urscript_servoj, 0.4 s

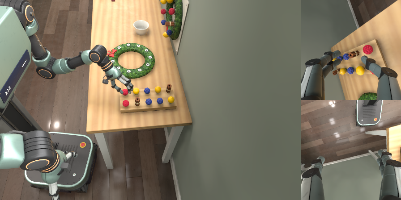R joints -14 144 126 -50 49 118, 397 -332 341, 0 0 -100, 0 100 0, 126, tips 0 -75 146, 12 74 147, -12 74 147. L joints -2 0 123 17 -84 -14, 512 167 166, 58 -29 -76, -74 20 -64, 50, tips 0 34 146, 12 -33 147, -12 -33 147. Torso joints 798. Base. Camera 644 -484 1048, 0 57 -82, 99 9 6
servoj([-0.2509, 2.5083, 2.1998, -0.8659, 0.8492, 2.0509]) # right
rq_move(0) # right
set_thumb([0.000, -0.075, 0.146]) # right
set_index([0.012, 0.074, 0.147]) # right
set_middle([-0.012, 0.074, 0.147]) # right
servoj([-0.0368, -0.0063, 2.1521, 0.2938, -1.4652, -0.2493]) # left
rq_move(154) # left
set_thumb([0.000, 0.034, 0.146]) # left
set_index([0.012, -0.033, 0.147]) # left
set_middle([-0.012, -0.033, 0.147]) # left
set_torso([0.798])
set_base([0.000, 0.000, 0.0000])

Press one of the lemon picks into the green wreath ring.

servoj([-0.0488, -0.0015, 2.1646, 0.2190, -1.4949, -0.5489]) # left
set_thumb([0.000, 0.035, 0.145]) # left
set_base([0.000, 0.000, -0.0002])
